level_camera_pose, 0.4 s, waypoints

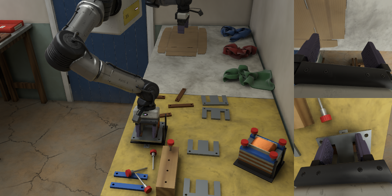R -33 731 893, -4 96 -28, -99 0 16, 50. L 192 614 1728, 0 100 0, -33 0 -94, 94. Base. Camera 793, -2 54 84, 100 4 0
R492683473496596472401500516050 L548654682500600500467500406094 B500500500

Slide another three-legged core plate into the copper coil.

R490683465498600493401500516050 L548653682
